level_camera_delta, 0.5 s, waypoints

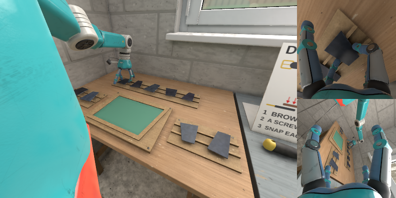R 262 107 -9, -84 7 54, 51 -27 82, 126, tips 0 -73 123, 72 0 123, 0 72 123, -72 0 123. L -146 298 647, -7 99 -10, -84 -1 54, 43, tips 0 27 123, 85 0 117, 0 -30 123, -85 0 117. Base. Head 54 34. Camera 313, 0 57 82, 100 0 0

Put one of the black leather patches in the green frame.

R500500500 L516470472516548495485t500495498i498500501m500508498r502500501 B500500500
